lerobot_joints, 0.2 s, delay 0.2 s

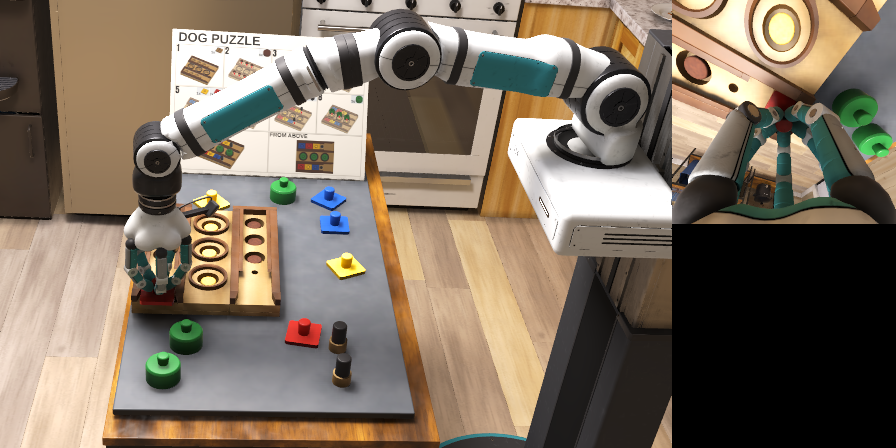R joints -6 73 47 0 60 -60, 777 73 74, 0 0 -100, 41 91 0, 15, tips 0 -15 146, 14 -4 147, 9 13 146, -10 13 146, -15 -5 146. Torso joints 839. Base. Camera 668 1356 1033, -12 -83 -54, -99 8 9
{"j1.pos": -5.8, "j2.pos": 72.8, "j3.pos": 47.4, "j4.pos": -0.1, "j5.pos": 59.5, "j6.pos": -59.9, "grip.pos": 10, "thumb_x.pos": 0.0, "thumb_y.pos": -14.9, "thumb_z.pos": 146.3, "index_x.pos": 14.3, "index_y.pos": -4.3, "index_z.pos": 146.6, "middle_x.pos": 9.3, "middle_y.pos": 12.8, "middle_z.pos": 146.0, "ring_x.pos": -9.6, "ring_y.pos": 13.1, "ring_z.pos": 146.4, "little_x.pos": -15.0, "little_y.pos": -4.7, "little_z.pos": 146.1, "t1.pos": 839.4, "forward.pos": 0.0, "left.pos": 0.0, "turn_left.pos": 0.0}

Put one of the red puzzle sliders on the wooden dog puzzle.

{"j1.pos": 1.2, "j2.pos": 71.9, "j3.pos": 49.2, "j4.pos": -0.1, "j5.pos": 58.7, "j6.pos": -66.8, "grip.pos": 1, "thumb_x.pos": 0.0, "thumb_y.pos": 0.5, "thumb_z.pos": 137.0, "index_x.pos": -7.7, "index_y.pos": 3.4, "index_z.pos": 132.5, "middle_x.pos": -3.2, "middle_y.pos": -5.4, "middle_z.pos": 132.6, "ring_x.pos": 4.1, "ring_y.pos": -6.0, "ring_z.pos": 132.0, "little_x.pos": 6.2, "little_y.pos": 1.3, "little_z.pos": 132.8, "t1.pos": 839.4, "forward.pos": 0.0, "left.pos": 0.0, "turn_left.pos": 0.0}
